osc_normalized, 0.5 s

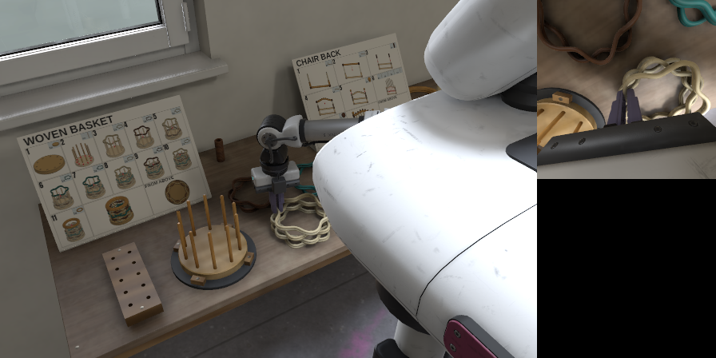R 745 -28 56, -1 0 -100, -25 -97 0, 5. Base. Camera -59 389 813, 72 -36 -59, -47 -88 -5

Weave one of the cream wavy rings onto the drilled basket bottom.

[-0.002, 0.122, 0.548, 0.002, -0.005, 0.211, 1.00, 0.000, 0.000, 0.000]
